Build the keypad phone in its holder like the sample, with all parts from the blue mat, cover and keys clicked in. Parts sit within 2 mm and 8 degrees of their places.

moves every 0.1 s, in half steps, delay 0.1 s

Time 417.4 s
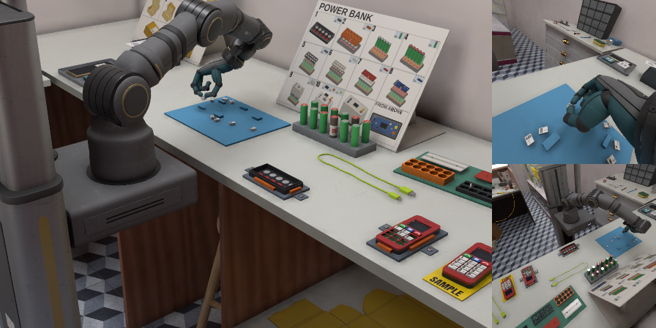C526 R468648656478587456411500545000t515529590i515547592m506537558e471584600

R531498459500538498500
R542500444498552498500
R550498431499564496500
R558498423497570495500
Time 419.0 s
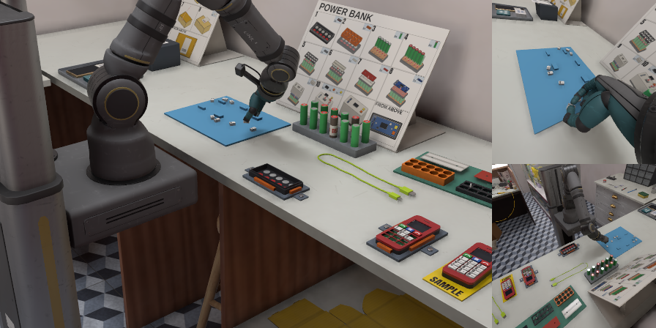C526 R498648615451587499525516595000t515529590i515547592m506537558e466551563

R555500416489576504500
R555500416491576507500
R553500416491574507500
R553500416493574507500
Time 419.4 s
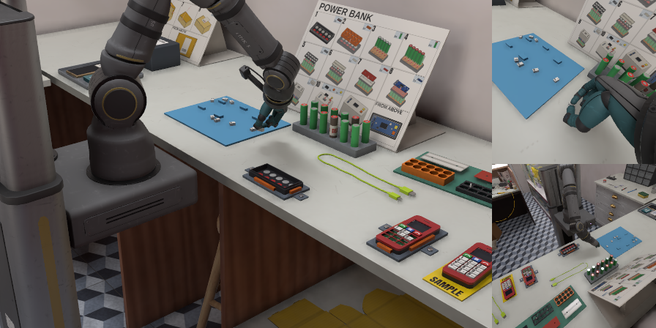C526 R506648603451586514561522576000t515529590i515547592m506537558e462548558

R553500416493576505500
R551500417495576505500
R549500417495576503500
R549500417497576504500
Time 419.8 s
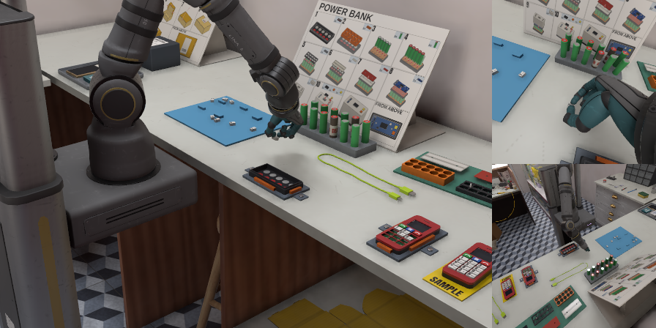C526 R514648590457585529585527546000t515529590i515547592m506537558e459546555

R549500417498578502500
R549500417498578502500
R547500417498578502500
R545500416498578500500
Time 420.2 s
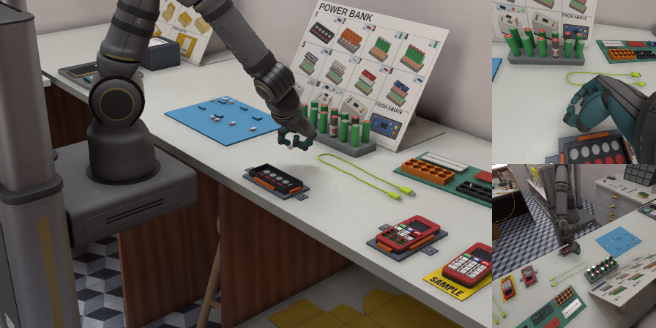C526 R522648578471585544596529507000t515529590i515547592m506537558e456545553

R544500418496578499500
R542500420496578497500
R541498424494576497500
R536498429495570495500
